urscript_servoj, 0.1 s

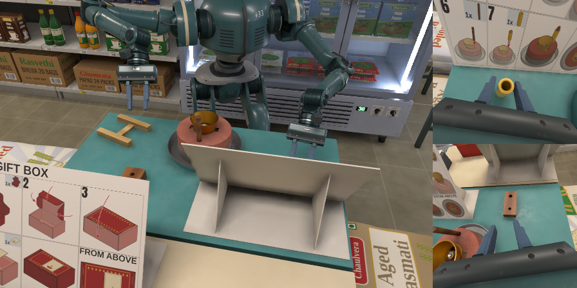R joints 22 104 -17 127 -109 58 53, 444 -417 196, 66 -13 -74, -19 -98 1, 36. L joints 65 20 -65 74 -129 55 17, 662 28 61, 59 -39 -71, -55 -83 0, 38. Torso joints 316. Base. Camera 1326 -375 722, -77 17 -62, 22 98 0
servoj([0.3862, 1.8095, -0.2939, 2.2163, -1.9081, 1.0165, 0.9229]) # right
rq_move(172) # right
servoj([1.1362, 0.3442, -1.1263, 1.2992, -2.2582, 0.9557, 0.2958]) # left
rq_move(167) # left
set_torso([0.316])
set_base([0.000, 0.000, 0.0000])

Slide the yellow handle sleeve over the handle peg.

rq_move(230) # left
set_base([0.000, 0.000, -0.0001])
